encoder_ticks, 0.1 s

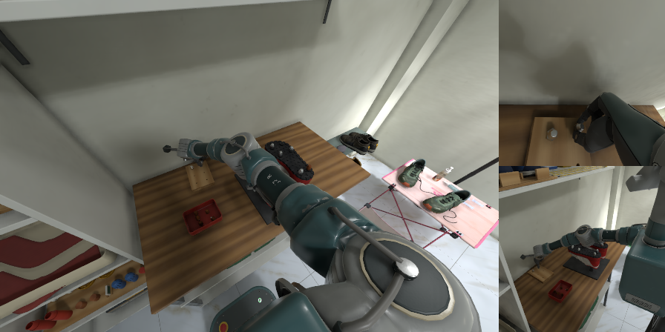R joints 75 6 -115 33 -118 53 -94, 750 -118 35, 1 0 -100, 81 -58 0, 5, tips 15 31 124, 16 57 125, 7 45 63, -10 42 56, -22 41 51. Torso joints 721. Base. Head -30 49. Camera 120 -41 679, 57 -33 -76, -50 -87 0
2906,2114,740,2422,708,2646,976,5,15,31,124,16,57,125,7,45,63,-10,42,56,-22,41,51,721,0,0,2048,1706,2606

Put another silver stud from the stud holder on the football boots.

2932,2138,738,2479,704,2668,995,0,16,43,121,18,46,121,7,45,63,-10,42,56,-21,41,52,721,0,0,2048,1706,2606
